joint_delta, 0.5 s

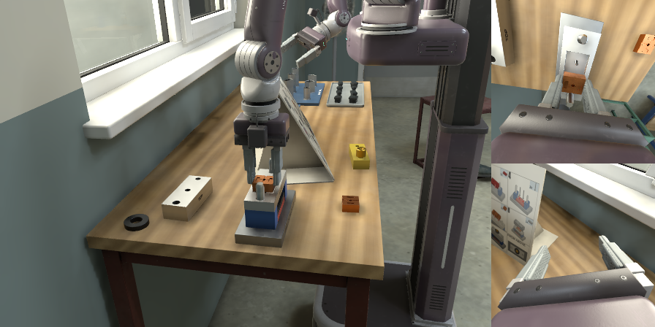R joints 51 35 44 116 -84 -65 143, 349 -222 201, 68 59 -44, 73 -62 30, 94. L joints 56 51 12 101 -1 16 36, 279 510 108, 0 0 -100, -100 -1 0, 40. Torso joints 840. Base. Camera 103 1225 471, 26 -87 -41, -96 -26 -6

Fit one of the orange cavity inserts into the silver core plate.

R498499501501503500499500 L500516502488500494500461 B500500500
